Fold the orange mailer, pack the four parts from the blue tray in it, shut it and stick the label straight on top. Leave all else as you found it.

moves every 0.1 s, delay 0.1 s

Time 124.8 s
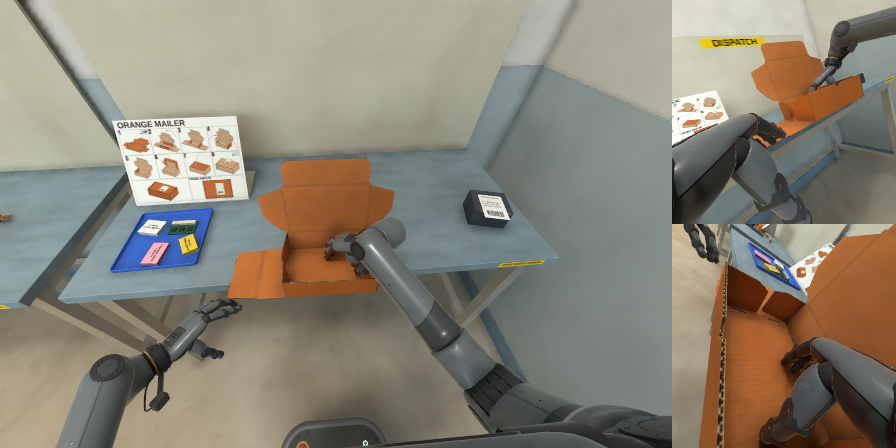C547 R508658354499600502419498559085t516494623i528596625m506595624r483597621e569621263 L432665305550580533478549416096t517513622i529395624m506393625r482393621e429614192

L501530518501494498500
L500519521501496499500e495507517
L498508524e486503515
L497494520500500502500
L497479512500500504500
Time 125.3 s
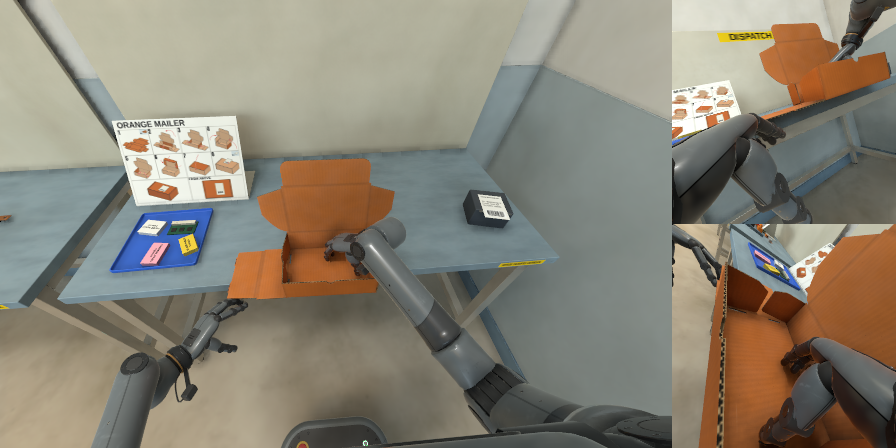C547 R508658354499600502419498559085t516494623i528596625m506594624r483597621e569621262 L432678315550577541489553416096t517513622i529395624m506393625r482393621e429619201

L497469505501500505500
L499466503501499506500
L502466504500499507500
L506466505500498506500
L509467506499497505500
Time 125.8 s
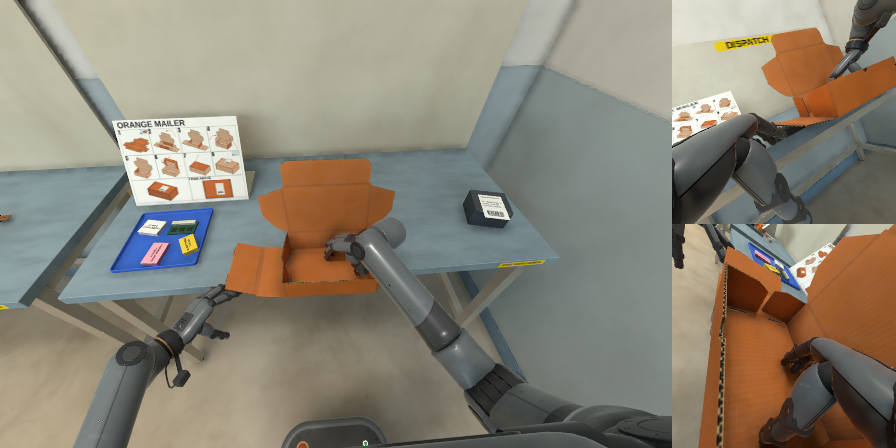C547 R508658354499600502419498559085t516494623i528596625m506594624r483597621e569621263 L431663317542580542484552416096t517513622i529395624m506393625r482393621e427616196

L514468507496497504500i500497499e511501495
L518470508495496503500
L521472508495495501500i500496499
L524475509495494500500e525508505
L526478510495493500500e519507507
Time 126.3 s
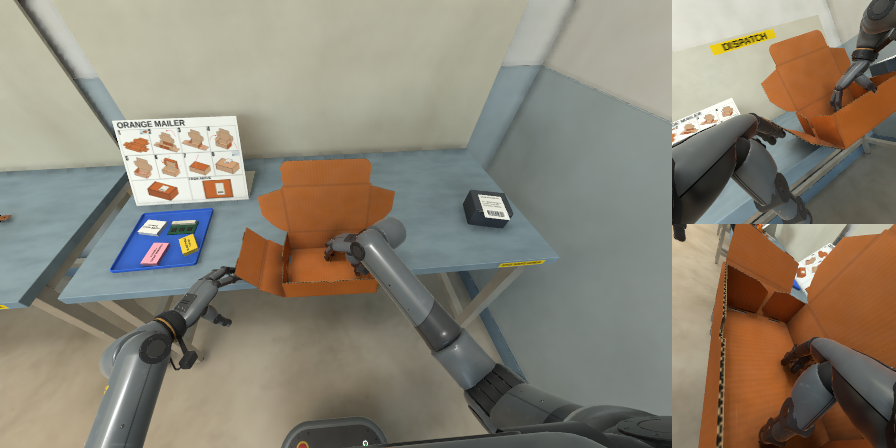C547 R508658354499600502419498559085t516494623i528596625m506594624r483597621e569621263 L439644319533586539488545412096t517513622i529395624m506393625r482393621e436617194

L528482511496493499500i500497499e514505505
L531488511498493497500e514503504
L533494511501492494500e518502501
L534498511502491492500i500498499e522501499
L532500510502492492500e523500499
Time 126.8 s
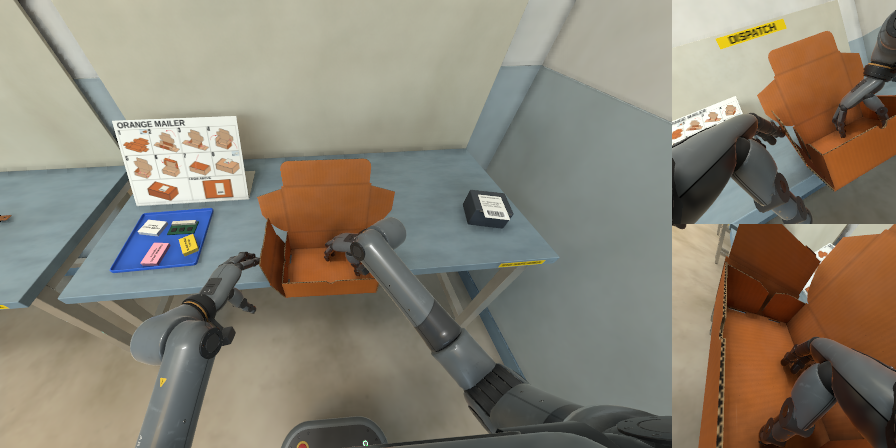C547 R508658354499600503419498559085t516494623i528596625m506594624r483597621e569621263 L454636324533585540503542409096t517513622i529393623m506393625r482393621e444619196

L529502510503493493500e524499499
L520503508502495495500e518499499
L510502505
hold
hold
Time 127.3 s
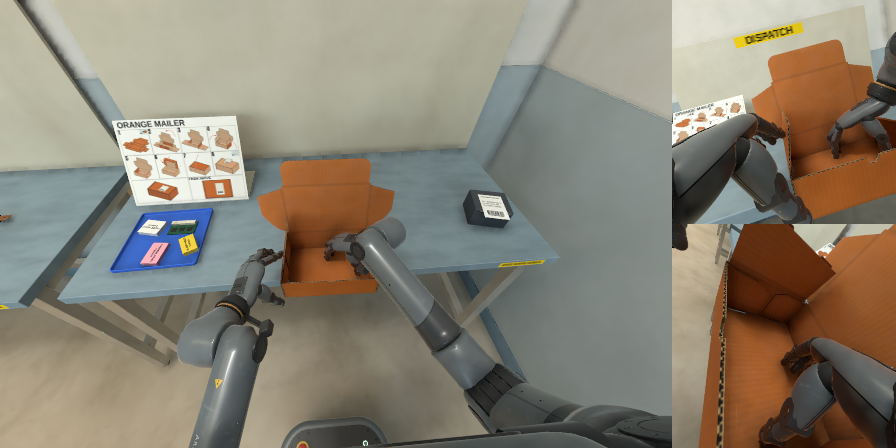C547 R508658354499600502419498559085t516494623i528596625m506595624r483597621e569621263 L466636327537580548517544412096t517513621i529395624m506393625r482393621e454618196

hold
Li500496498
hold
Li500495498
hold
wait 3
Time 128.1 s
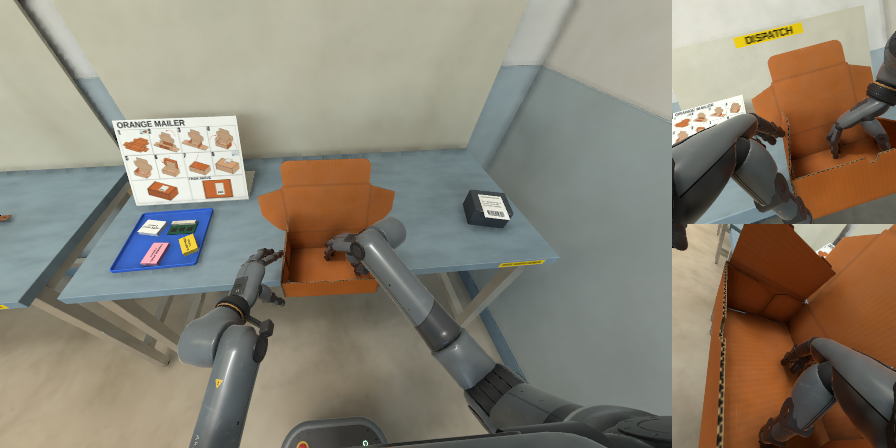C547 R508658354499600502419498559085t516494623i528596625m506594624r483597621e569621263 L466636327537580548517544412096t517513621i529393623m506393625r482393621e454618196

hold
Li500498499
hold
hold
Li500498499
hold
Li500498499
hold
hold
Li500498499
hold
hold
hold
hold
hold
Li500497498
hold
Li500496498
hold
hold
Li500496498
Li500496498
Li501495497
hold
hold
hold
hold
hold
Li501495497
hold
hold
hold
hold
hold
hold
hold
hold
hold
Li500496498
hold
hold
hold
hold
hold
hold
hold
Li500497498
Li500497498
hold
hold
hold
Li500496498
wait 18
Le493500500
Li500496498e479501500
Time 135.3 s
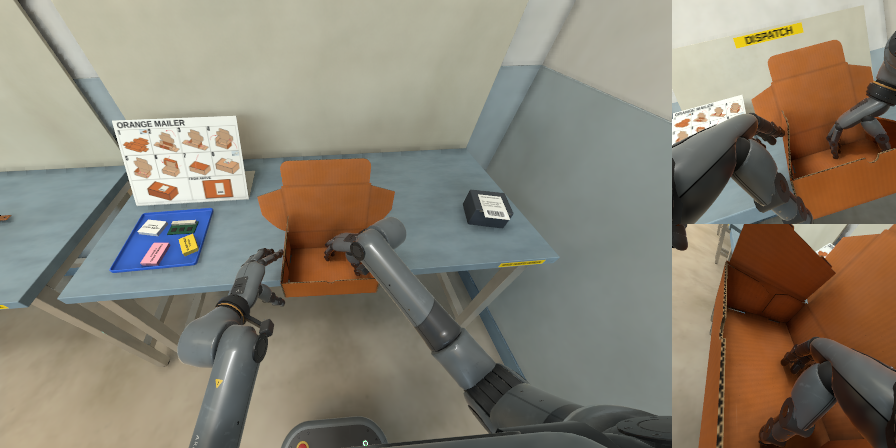C547 R508658354499600502419498559085t516494623i528596625m506595624r483597621e569621263 L466636327537580548517544412096t517513621i529392623m506393625r482393621e454618196

L500502503e468501501
Le464501502
Le464499504
Le464498505
L502502504501499500500t500489502i500503501m500504500r500504500e473497505
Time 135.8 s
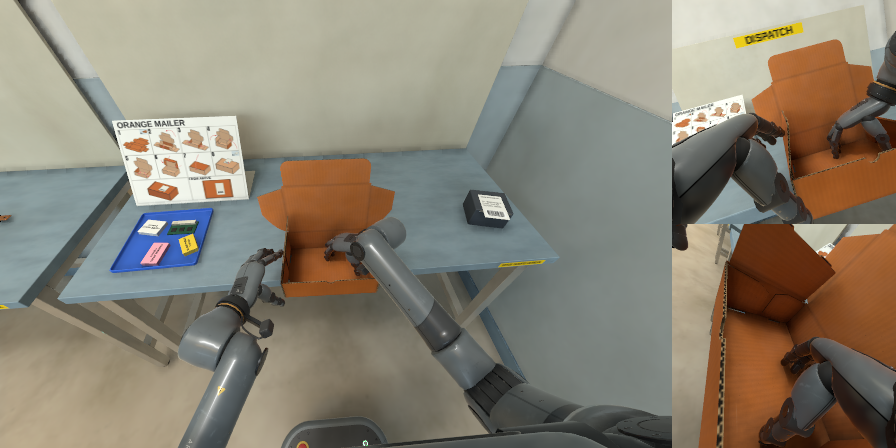C547 R508658354499600502419498559085t516494623i528596625m506594624r483597621e569621263 L466636327537580547517544412096t517513621i529392623m506393625r482393621e438619197

L506504505502497500500t500487502i499510502m500509500r501510500e498500501
L510506506503497500500i499513502m500512500r501511499e519503498
L510505506504497502500t500494500i499510500m500510500r501510499e522503498
L508505507503498505500i499508499m500505500r500504500e516502500
L506505508502499506500i500504500m500503500r500502500e511502503
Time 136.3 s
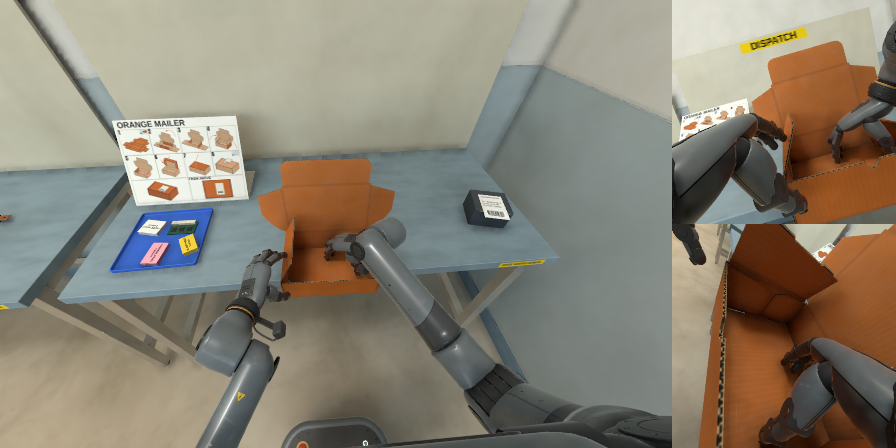C547 R508658354499600502419498559085t516494623i528596625m506594624r483597621e569621263 L469637328533578554521550416079t517500623i528403625m506406625r483406621e438619197

L506505508502500507500i500505500m500501500e509503504
L506505508502499507500i500504501e512503504
L507504509501498507500e512503505
L506504509500499508500i500502501e506503507
L506504509499500509500i500502500e494505511
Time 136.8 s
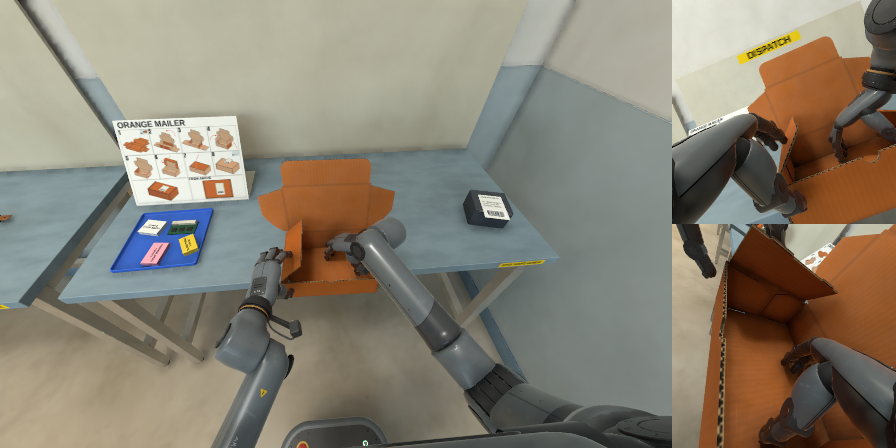C547 R508658354499600503419498559085t516494623i528596625m506594624r483597621e569621263 L471638331521579558516556419075t517499623i528408625m506407625r483407621e445620199

L507504509495501510500e478506519
L507504509491502510500e471507526
L507506508490501511500e478506527
L507508506490501512500i500499500e489506524
L506508505490501512500
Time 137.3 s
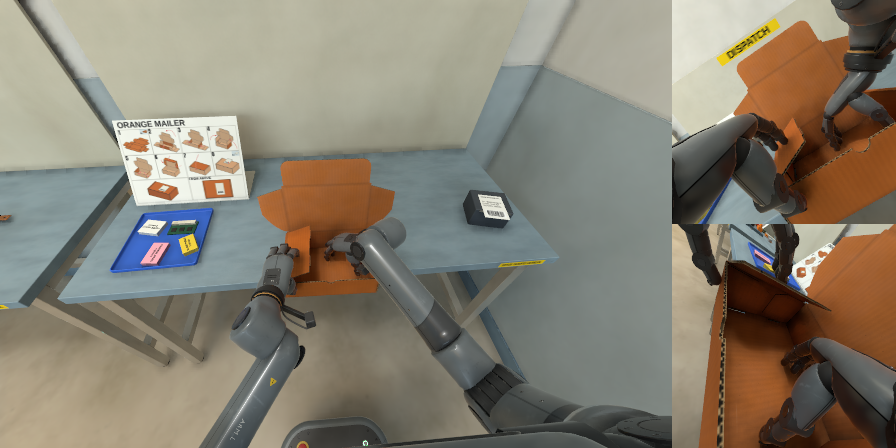C547 R508658354499600503419498559085t516494623i528596625m506595624r483597621e569621263 L475640334505588547504547412074t517499623i528409625m506407625r483407621e436623211

L505508505491501511500
L504508506493500510500
L503507505493500509500i500499500
L501502503488500506500e496502523
L501498501483501504500e492502531
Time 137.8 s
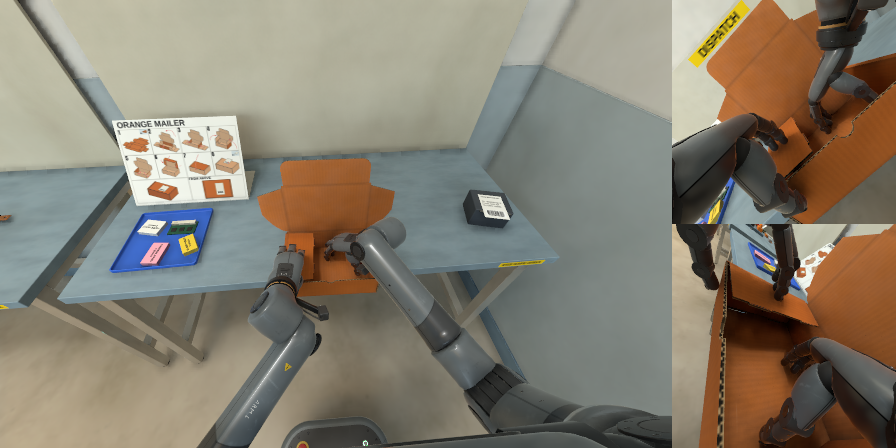C547 R508658354499600502419498559085t516494623i528596625m506595624r483597621e569621263 L476643334490593536497535407075t517499623i528408625m506407625r483407621e437625218

L501497500481502503500e497501533
L501497500481503502500m500502500e497500533
L500496502483507502500e491498533
L498497505484510501500m500504500e492497530
L497497507485511500500m500504500
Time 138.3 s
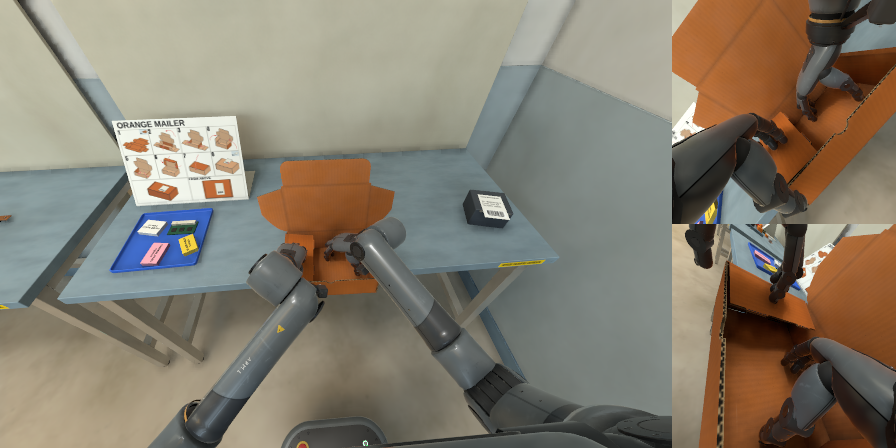C547 R508658354499600502419498559085t516494623i528596625m506595624r483597621e569621263 L475640332487599506488505401076t517499623i528407625m506405624r483407621e433625235

L498497507485512500500
L498498507487513500500m500503501
L498498507489514499500
L497499507492516498500
L496501507495517498500m500499501
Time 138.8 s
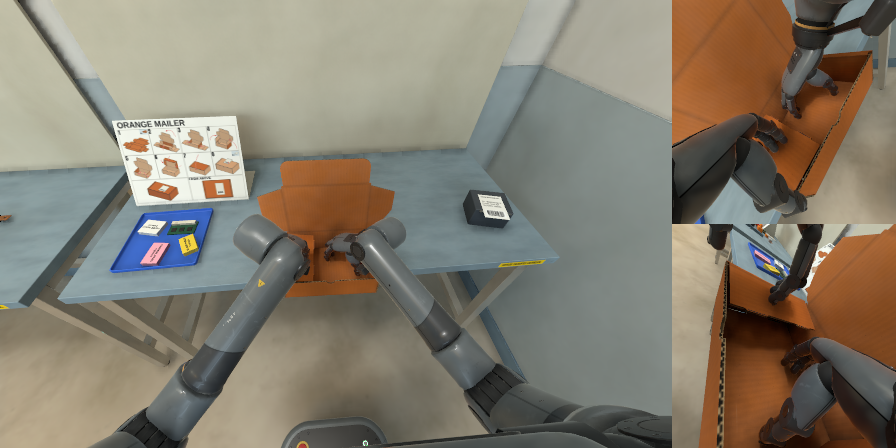C547 R508658354499600502419498559085t516494623i528596625m506595624r483597621e569621263 L474637334486598487464483408074t517499623i528407625m506411625r483407621e432623248

L496502507496517497500
L496502508496517497500m500496500
L496502509497517498500m500495500
L496503509498518498500m500494500
L496503509499518497500
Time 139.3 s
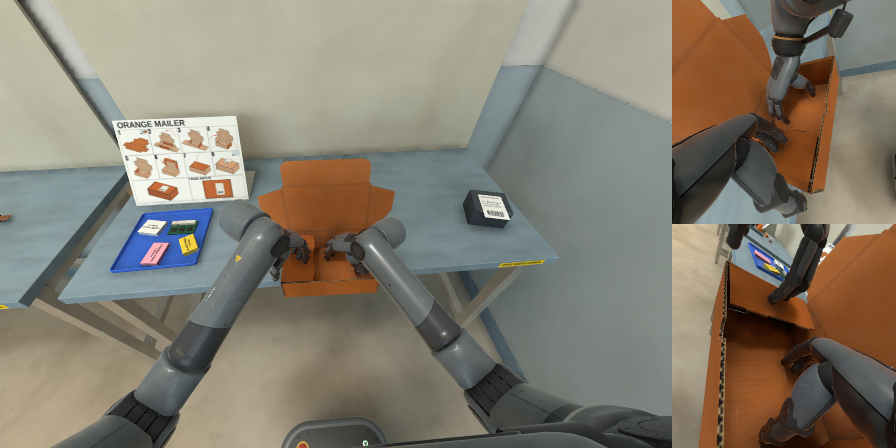C547 R508658354499600502419498559085t516494623i528596625m506595624r483597621e569621263 L472637337486598486432480429074t517499623i528407625m506410625r483407621e427619255

L496504508501517497500m500495500
L497504508502517498500
R503518498 L496504509501518498500
L496505509501518497500
L497506509501517496500
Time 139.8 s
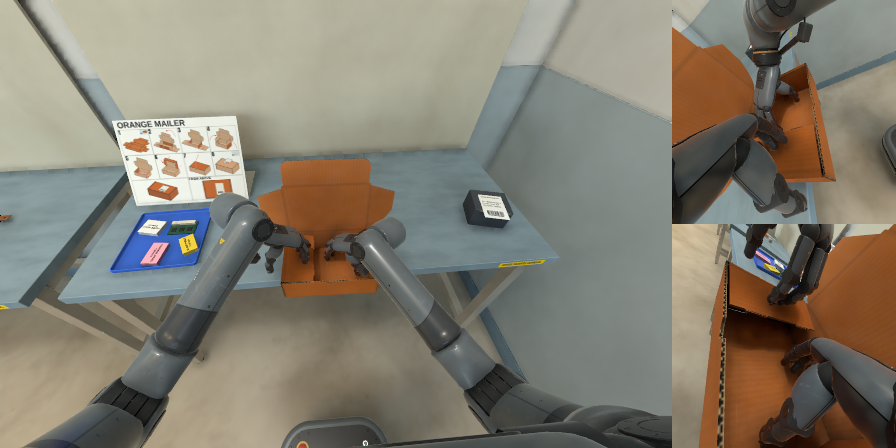C547 R508658354499600503419498559085t516494623i528596625m506595624r483597621e569621263 L470638340488599494412486455076t517499623i528407625m506406624r483407621e422616258

L497506509501517495500
L496507508501517495500
L496507508501517495500m500500501
L497507508501514496500
L498505506500508498500
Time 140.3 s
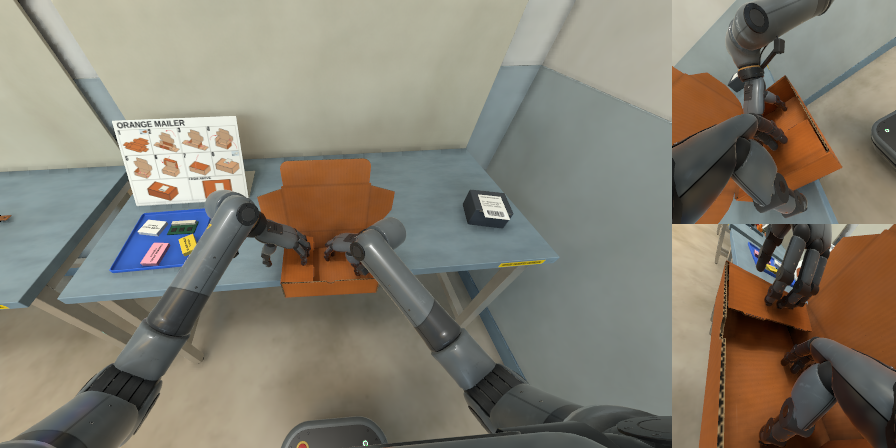C547 R508658354499600503419498559085t516494623i528596625m506595624r483597621e569621263 L468641343495600500402495482076t517499623i528407625m506406625r483407621e420614262

hold
Lm500501500
hold
L502504503501500500500t499494501i500504500m500503500r500504500
L505508505505501500500t499488501i499509500m500508500r501510500
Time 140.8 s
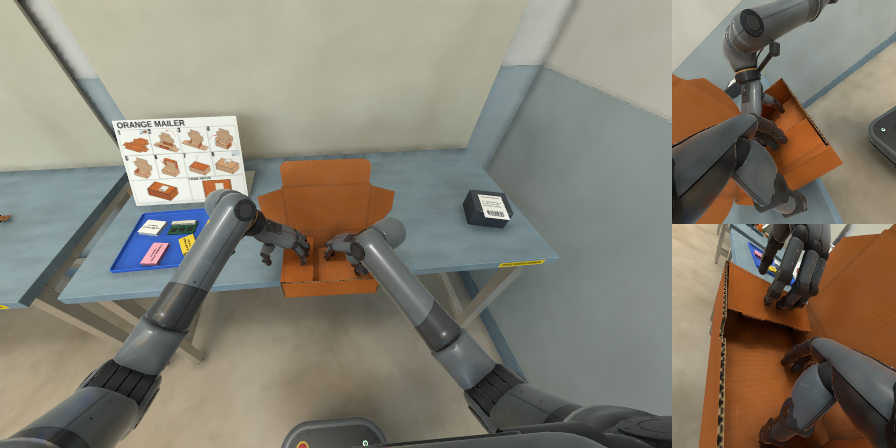C547 R508658354499600503419498559085t516494623i528596625m506595624r483597621e569621263 L468641343497600501401497487074t517498623i528408625m506407625r483408621e420613263

L507512508508502499500t500487500i499512500m500512500r501512500
L508514509510502499500t500490500i499512500m500512500r501512500
L507514509511502500500t500491500i499512500m500512500r501512500
L503513509513501501500t500491500i499511500m500512500r500505500
L500511510515501501500t500496499i500502499m500500499r500502500
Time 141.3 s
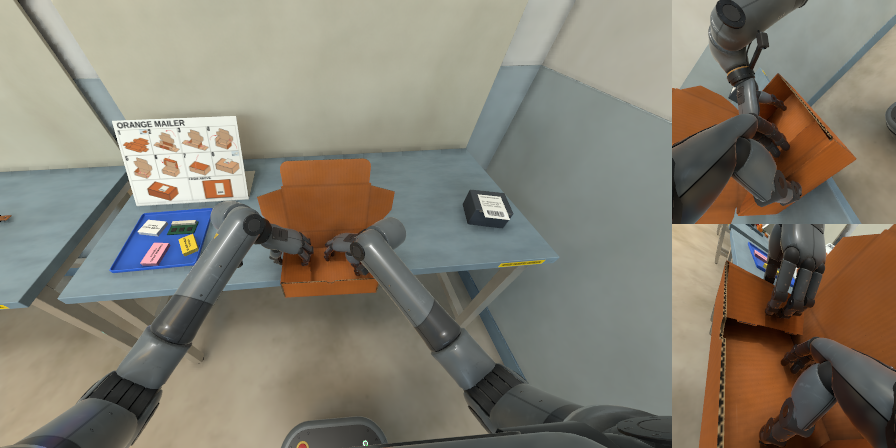C547 R508658354499600503419498559085t516494623i528596625m506595624r483597621e569621263 L471646347498598518401500490045t517485624i526423625m506423625r485425621e421615259

L498511509516501502500t500495499
L497511510517500502500t500490498i500503499m500500499r500502500e501508479
L497510510517500502500i500506500m500504500r500505500
L496509509517500502500t500492499i499507500
L496509510517500502500t500493499
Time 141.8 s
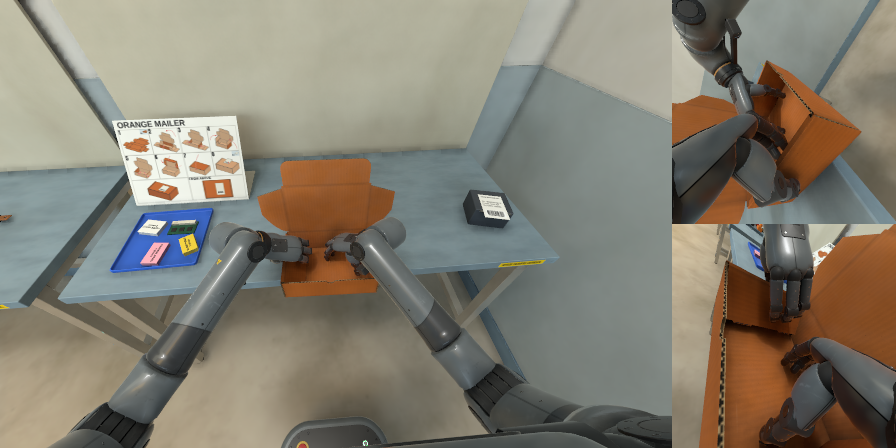C547 R508658354499600503419498559085t516494623i528596625m506595624r483597621e569621263 L470650351495587549400500491036t517479623i526426624m506426624r485429621e420619247

L495509511517500502500t500492499i500506499m500502499r500502500
L495509512517500502500t500492499i500506499m500503499r500502500
L495508511515500502500t500492499i500507499m500503500r500502500
L497506507508500501500t500492499i500507499m500503500r500502500
Lt500492499i500508499m500503500r500502500
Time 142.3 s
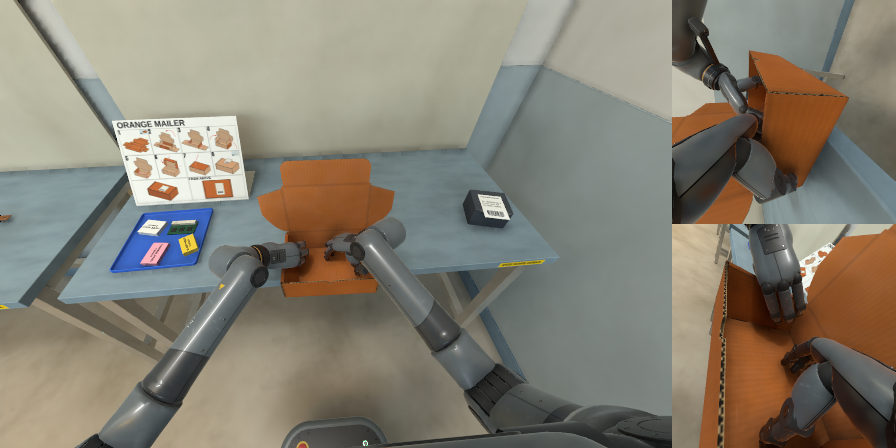C547 R508658354499600503419498559085t516494623i528596625m506595624r483597621e569621263 L468652356493571570400500490025t517472622i526431624m506430624r486432621e420621240

Lt500491498m500504499r500503500
L500502504500500500500t500494499m500503500r500503500
Lt500491498i499508499m500503500
Lt501488497i499510498
Lt501486496i499512497m500503499r500502500
L499503504t501484496i499513497m500504499r500502500
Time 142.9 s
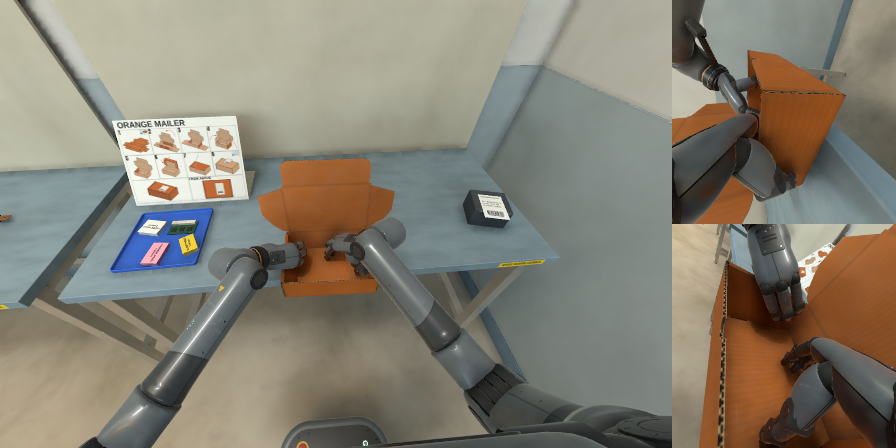C547 R508658354499600503419498559085t516494623i528596625m506595624r483597621e569621263 L467652356493571571400500491020t517470622i525432624m506435623r486436621e420621239

Lt501483495i499514496m500504499r500502500
Lt501482495i499515496m500504499
L498503504t501481494i499516496m500505499r500501500
Lt502480493i499516495r500501500
Lt502479493i499517495m500506498r500501500
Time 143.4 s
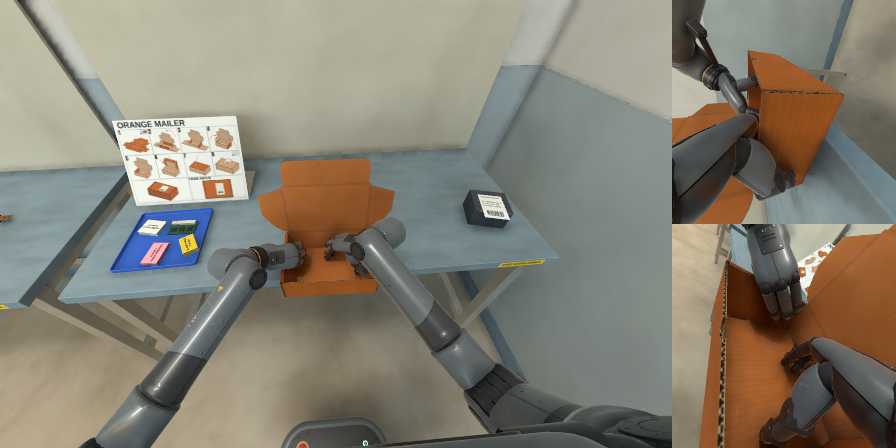C547 R508658354499600503419498559085t516495623i528596625m506595624r483597621e569621263 L467652355494571571400500491018t516469622i525433624m506436624r486439621e420621239

L498503504
Lt502478492i499518495r500501500
hold
L497503504
hold
Lt502478492i499519494m500507498
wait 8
L498507505t501482494i499515495m500506497
L498512505t501484495i499514496
L497515504t501486496i499513497m500505498
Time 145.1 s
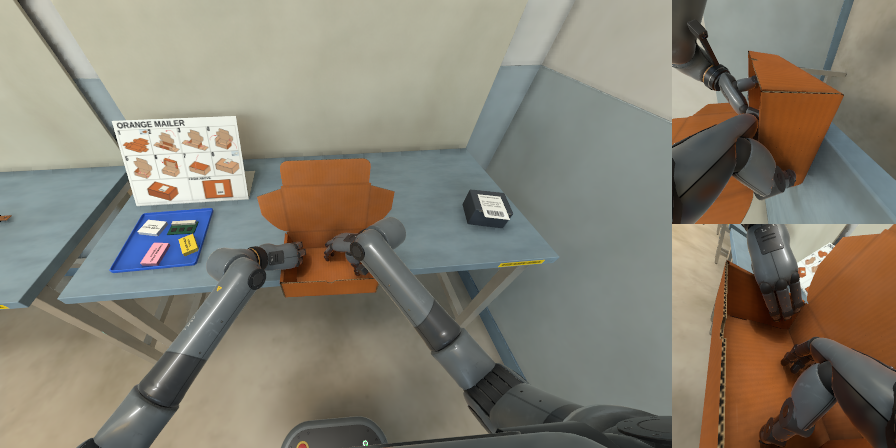C547 R508658354499600502419498559084t516495623i528596625m506595624r483597621e569621263 L467652356494570571400501491017t516468623i525433625m506436624r486439621e419621239

L497517504t501487496i499512497
L497520505t503486495m500503499
R502519500 L497521505t503486496i499511497e505502500
L496521504t504486496
L496521504m500502500
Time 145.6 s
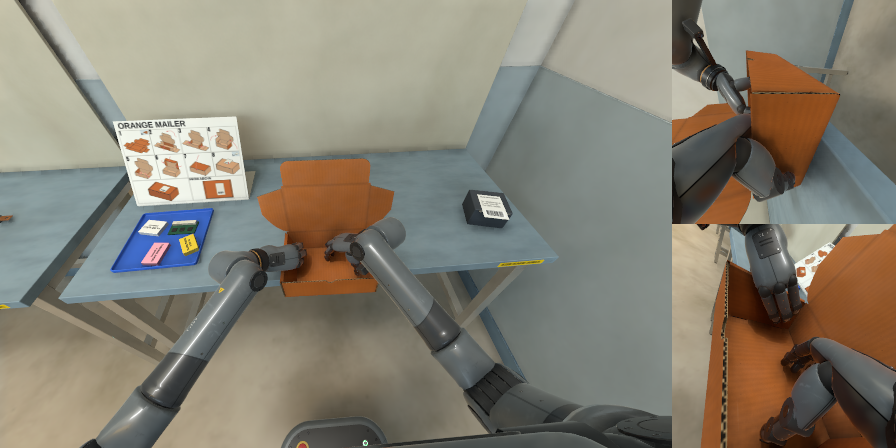C547 R508658354500600503419498559084t516496623i528596625m506596624r483597621e568621264 L467654356494569572400502491019t514470622i525433624m506436623r486439621e420621239

L496522504i499510498
L496521504t504486497r500502499
hold
hold
L495519504
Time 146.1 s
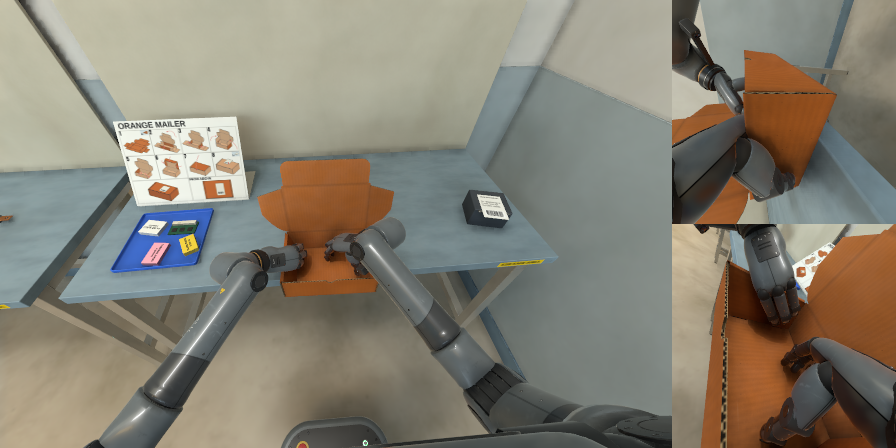C547 R508658354500600503419498559084t516496623i528596625m506596624r483597621e568621264 L467655357494569572400502491020t514471623i525433625m506436624r486440620e420621240

hold
L495518504t505483495i499512497m500504499
L495514504t506475491i499517495m500506498r500502499
L495509504t506474491i499518495
L496505504
R502519499 L496502504
L496499503
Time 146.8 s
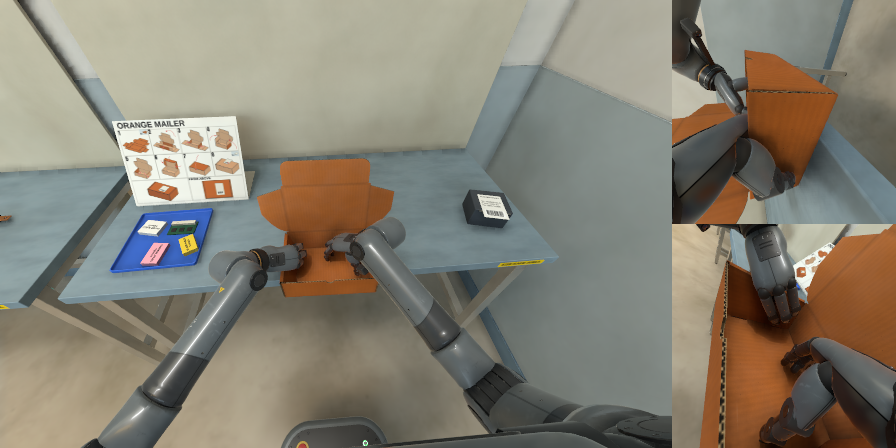C547 R507658354499600502419498559084t516495623i528596625m506595624r483597621e568621263 L467654356494570571400501491019t515470623i525432625m506436624r486440620e420621239

L497497503
L499496503t504476491i499518495m500508498r500503499
L500496503
L500496503t503477491m500508498r500503499
Lt503476490i499514495m500507498
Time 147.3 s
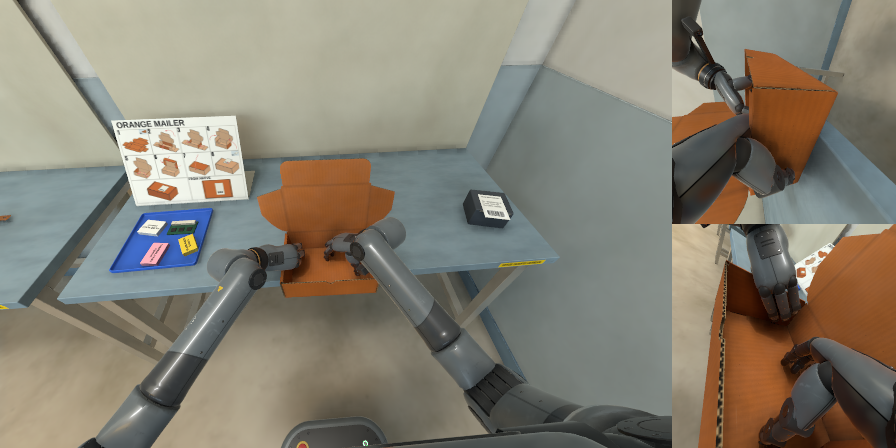C547 R508658353499600503419498559085t516494623i528596625m506594623r483597621e569621262 L466654355493571570400500490009t516465622i525440624m506440623r486441620e420621239

Lt502476490r500503499
Lm500506498
Lt501476490i499511496m500506498
Lm500506498r500503499
hold
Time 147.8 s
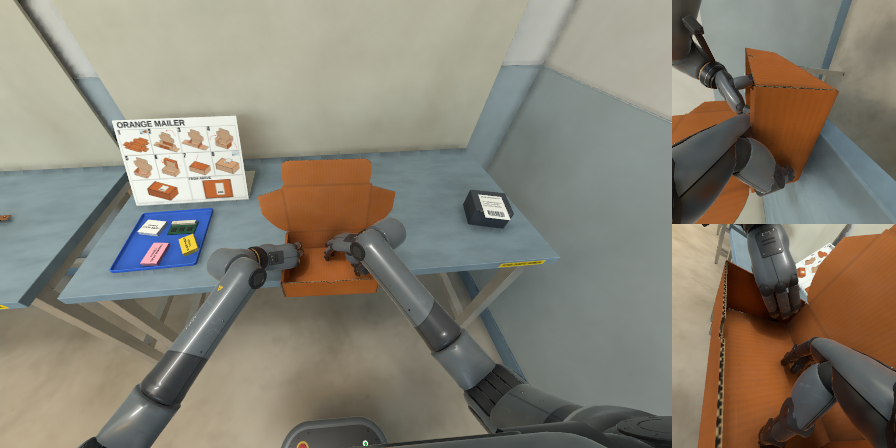C547 R508658353499600503419498559085t517493623i528596625m506594623r483597621e569621262 L466654356493571570400500490004t517463622i524443623m506442623r486441620e420621239

hold
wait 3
L501503501t499478491i499509497
L501507501t499481492i500507498m500505498
L501509501t499483493i500506498m500504498r500502500
L501512501t499484494i500505498
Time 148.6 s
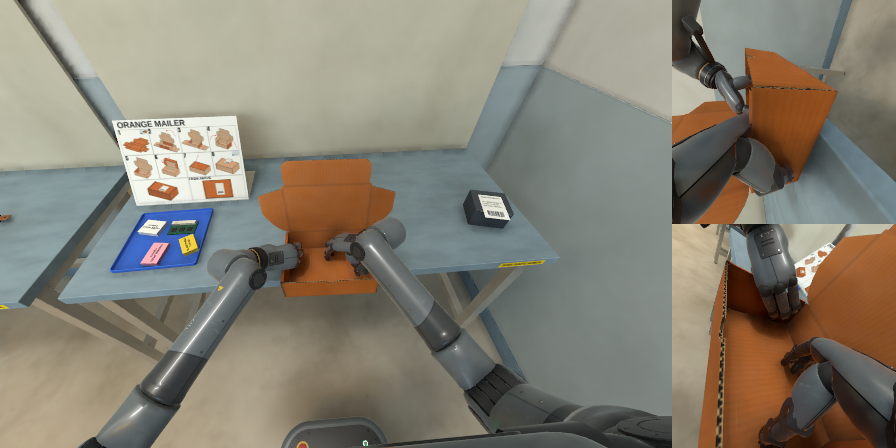C547 R508658354499600503419498559085t517494623i528596625m506594624r483597621e569621262 L466654356493571571400500490004t515464622i524443624m506442623r486442620e420621239

L501514501t499485495m500503499
L501516501t499485495i500503499r500503499
L500517501t499486495
L500518502t505485495i500506498r500501500
L500519502
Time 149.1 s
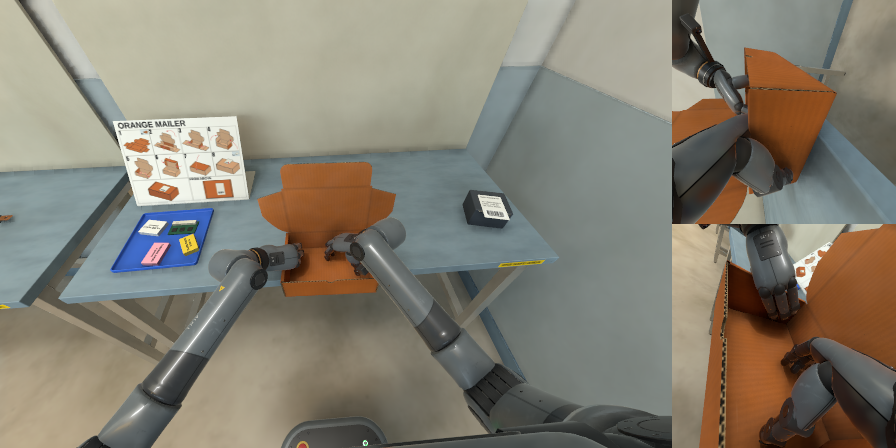C547 R508658354500600503420498559085t516495623i528596625m506595624r483597621e569621263 L466655357493571570401500490005t513464622i524444624m506443623r486442620e420621240

Lt505486496
hold
hold
L500503505499500500500
hold
hold
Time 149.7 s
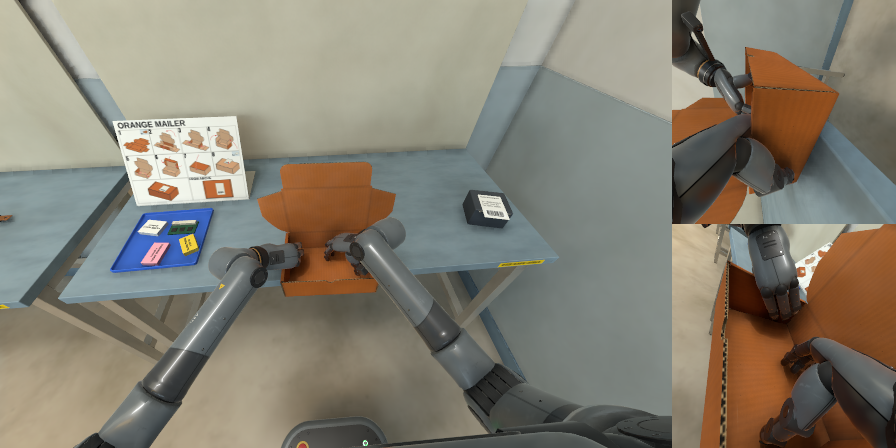C547 R508658354499600503419498559085t516494623i528596625m506595624r483597621e569621263 L466654357493572569401500489005t516465623i524444623m506443623r486442620e420621241

hold
hold
hold
L501502503
Lt501486495m500502499
hold
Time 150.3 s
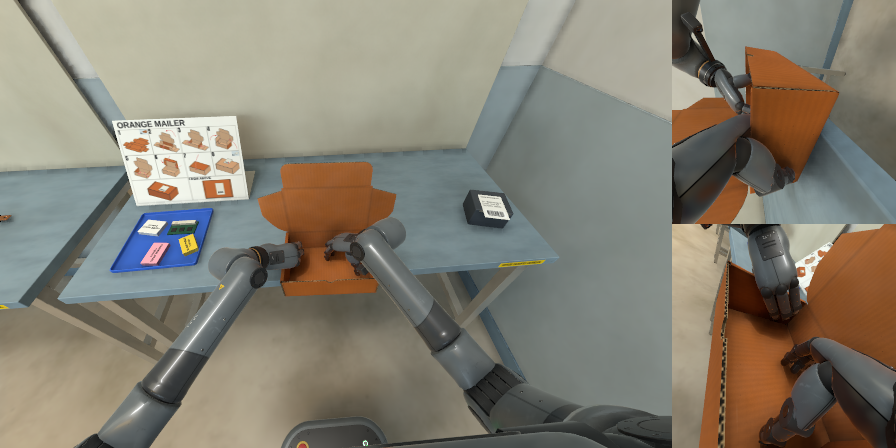C547 R508658354499600503419498559085t516494623i528596625m506595624r483597621e569621263 L466654357493571570401500490005t516465623i524444623m506443623r486442620e420621240

hold
Lt500487496i500505498
Lt500494498i500502499m500501499
Lt500501500i500499500m500499500r500499500
Lt500501500
L500503502t500501500i500498500m500498500r500498500
Lt500501500i500498500m500497500r500497500
Lt500503499i500496500m500496500r500496500
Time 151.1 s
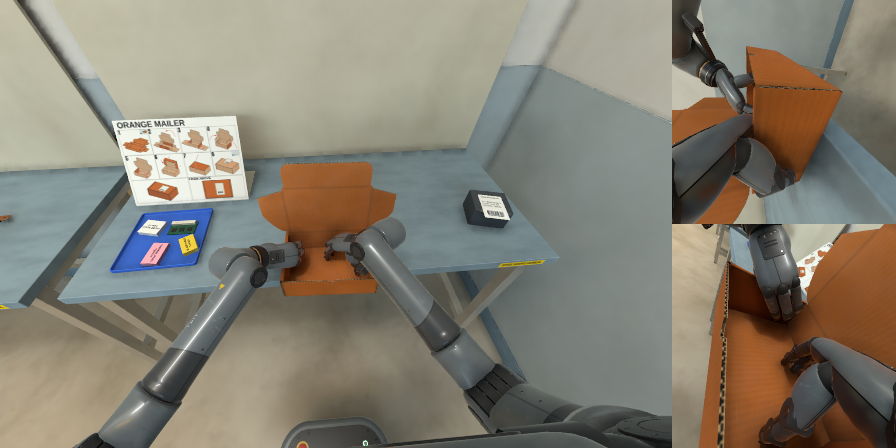C547 R508658354499600503419498559085t516494623i528596625m506595624r483597621e569621263 L467654357493571570401501490009t516468623i524443624m506442623r486441620e420621240

Lt500510500i501489501m500490501r499491500
Lt500515500i501484501m500486501r499490500
Lt500517501i502481501m500486501r499487501
Lt500518500i502481500m500485500r498483501
Lt500516500i502483500m500484500r499485501
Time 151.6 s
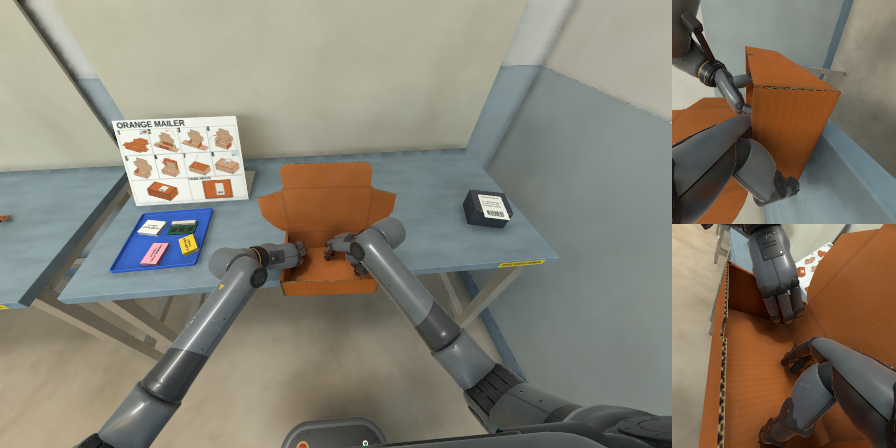C547 R508658354499600503419498559085t516494623i528596625m506595624r483597621e569621263 L466654357493571570401500490040t516482623i526426625m506426624r485428621e420621240

Lm500486500r499486500
hold
hold
hold
Lt501500500
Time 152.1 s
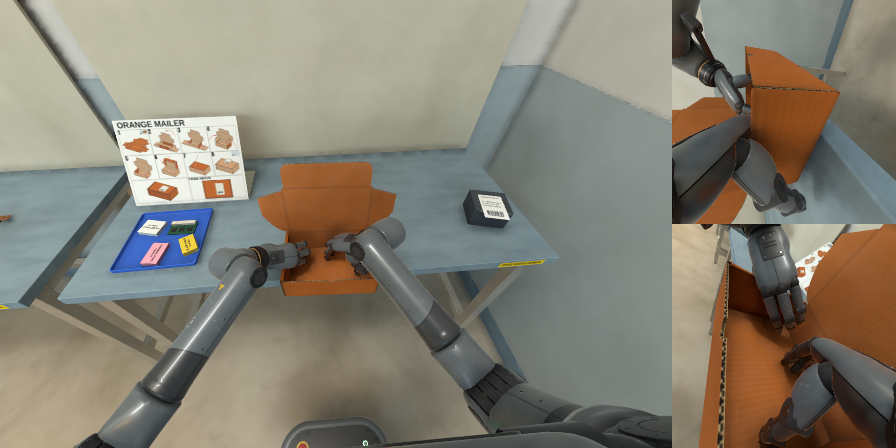C547 R508658354499600503419498559085t516494623i528596625m506595624r483597621e569621263 L466654357493571570401500490073t517498623i528409625m506409625r483409621e420621240

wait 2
L500498500501501500500
L500492496
L500481494
L500469495
R502512498 L499463496498499499500
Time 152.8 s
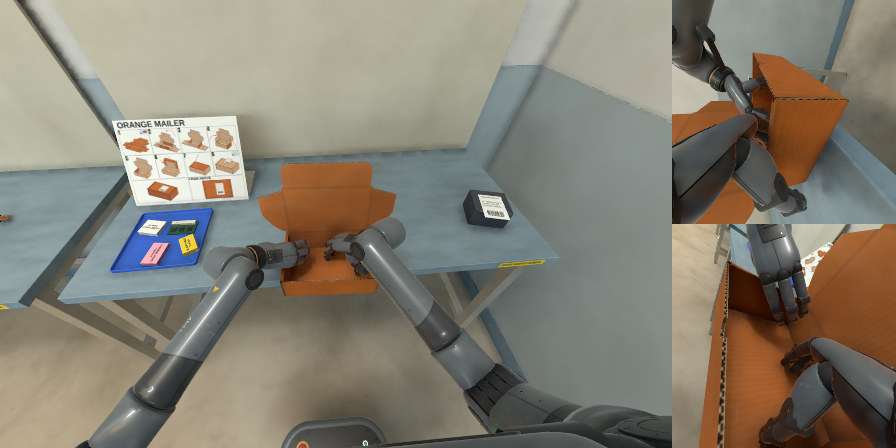C547 R508658354499600503419498559085t516494623i528596625m506595624r483597621e569621263 L466648354494570571400500491073t517498623i528409625m506408625r483409621e418620238

R501503498499499500500 L497462496496497498500e498499503
R497495498500497500500 L493469497493495495500e501500504
R492489499502494500500 L489480496490492491500
R487488500503489499500t500500501 L487488495489491489500
R484494500503485499500t500499500 L487493495488491489500
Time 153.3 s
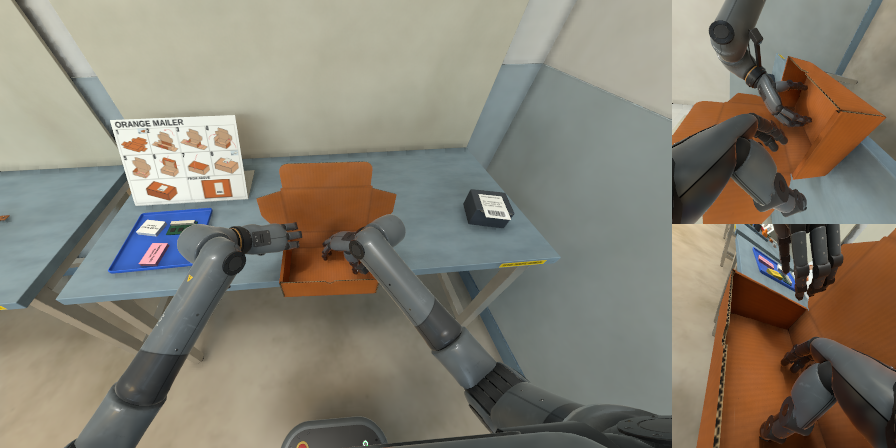C547 R506655352499600504416497554083t517497623i528596625m506596625r483597621e569621262 L463632350495579561402509481073t517498623i528409625m506408625r483409621e417619238

R485499500503485499500 L488495497489492491500
R492500501502491500500 L493498499493495495500
R498501500
hold
R500499499500499500500 L500499499500500500500
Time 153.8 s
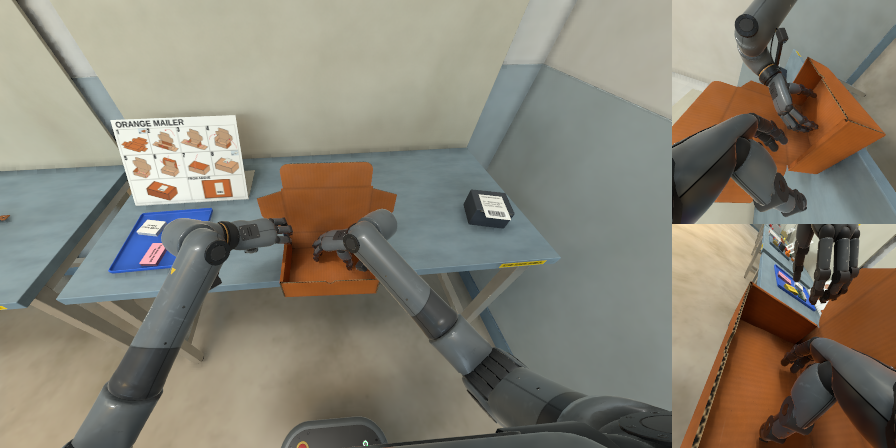C547 R501654352500600507408497539084t517496623i528596625m506596625r483597621e569619267 L459630348499586550406516470073t517498623i528409625m506408625r483409621e417619239

R495499500501496500500 L496498499497497497500
R490500501501491500500 L492497499493495494500
R486501501502487499500 L490497497490493492500
R484500501503485499500 L487495497489491490500
R483500500503483499500 L486494496488490489500
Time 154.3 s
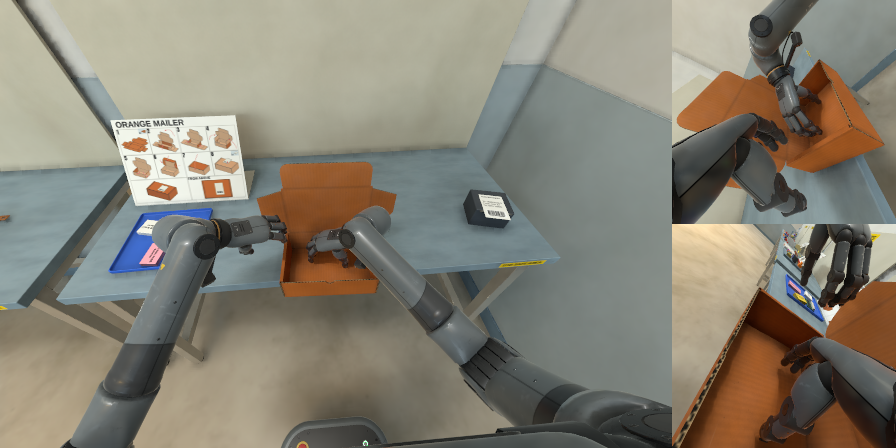C547 R496654353500600510403497524084t517496623i528596625m506596625r483597621e569617271 L456629347503591540411521460073t517498623i528409625m506408625r483409621e417619239

R483500500503483499500 L486494496488491489500
R487505500502488500500 L486495496488491490500
R492512500501493500500 L486495497488491490500
R497516500501497500500 L487494496488491490500
R499516500 L486494496487490489500
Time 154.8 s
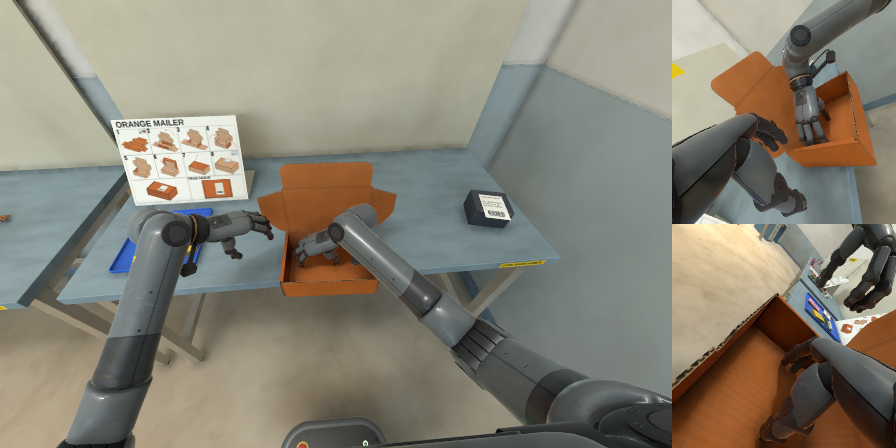C547 R489657353498599514400498502084t517496623i528596625m506596625r483597621e566614277 L448626344517596521425526440073t517498623i528409625m506408625r483409621e418619241

R501514500496500500500 L486495496487490489500
R502514501492500499500t500502501 L485497498488491490500
R502514503489500499500t501503501 L485498500488491490500e503501503
R502515503488500499500 L485497499487491490500
R502514502489500499500t500504501 L486496499488491489500
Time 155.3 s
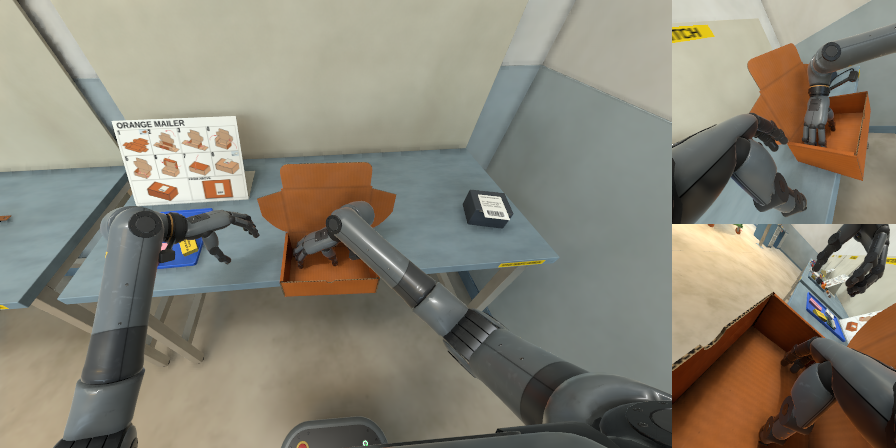C547 R488658354498600503400498502085t517494623i528596625m506596624r483597621e563612282 L441623342534594503442523422073t517498623i528409625m506408625r483409621e418619243

R503514502491500499500t500505501m500501501e496493510 L486497501489490489500
R503514501494500499500t500506501e499496506 L490498511490491488500
Re500499502 L493498523493491486500
Rt500507501m500501502 L497499535498491485500
L501501542501491484500
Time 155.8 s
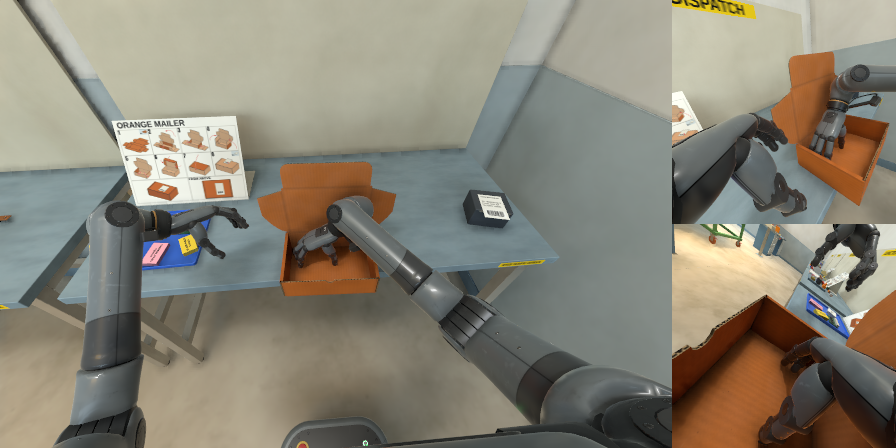C547 R488658355498600495400498501085t517494623i528596625m506596623r483597621e561608287 L436620349558581497465522409073t517498623i528409625m506408625r483409621e420618251

Rt500508501m500501502 L503501546502491484500
R502514500m500501502 L504501546502491484500
L503501541502492486500
Rt499508501m500501503 L502502533501493489500
Rt499509501 L501502521501495494500
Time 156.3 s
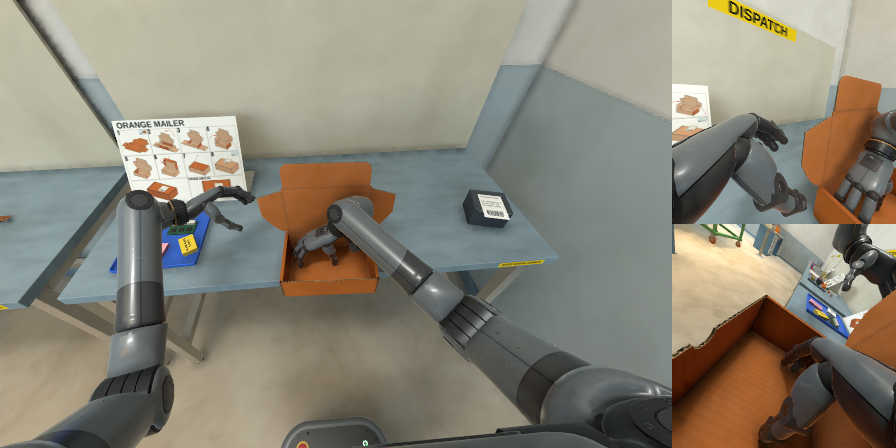C547 R488658355498600495400498501085t517495623i528596625m506597624r483597621e561608287 L438619369577563508484531406073t517498623i528409625m506408625r483409621e425616261

hold
Rt499509501
hold
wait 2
L498503504
L497503504
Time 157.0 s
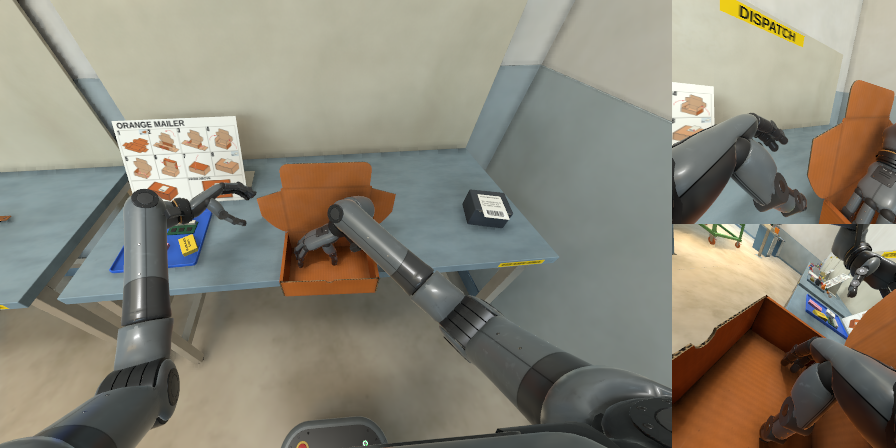C547 R488658355497600495400497501084t517496623i528596625m506597625r483597621e561609287 L439619372579561511488533406073t517498623i528409625m506408625r483409621e426615264

hold
Rt500509502m500500501 L498502503
hold
hold
Rm500501501 L502504518
